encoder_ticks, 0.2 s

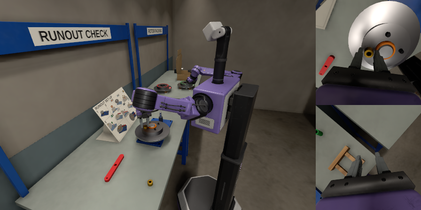R joints 119 98 69 130 38 98 25, 453 -421 1035, 45 -19 -87, -37 -93 1, 40. L joints 143 58 30 124 83 80 -12, 417 270 972, 0 0 -100, -60 -80 0, 33. Torso joints 766. Base. Camera -217 905 1551, 57 -70 -43, -79 -61 -4
3400,3161,2835,3527,2481,3161,2328,40,3681,2712,2391,3456,2997,2963,1914,33,766,0,0,2048

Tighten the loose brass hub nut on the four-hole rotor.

3400,3161,2835,3527,2481,3161,2328,41,3672,2716,2403,3456,2985,2975,2285,33,766,0,0,2048
